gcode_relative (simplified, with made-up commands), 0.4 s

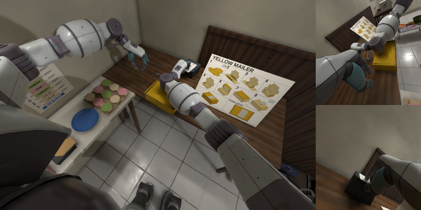R 872 82 882, 68 -30 -67, 61 -26 74, 12, tips 22 42 154, 30 73 155, 6 75 155. L 687 358 963, -8 -3 -100, -32 95 0, 20, tips 21 -38 153, 30 -78 154, 6 -78 155. Base. Camera 113 23 1522, 51 18 -84, 34 -94 0

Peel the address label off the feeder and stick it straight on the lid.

T1 G91 G1 X0.0 Y0.0 Z0.0 A0.0 B0.0 C0.0 S0.0
T1 M100 (thumb) 0.2 6.3 -1.2
T1 M100 (index) 0.0 -3.1 -1.0
T1 M100 (middle) 0.0 -5.7 -0.4
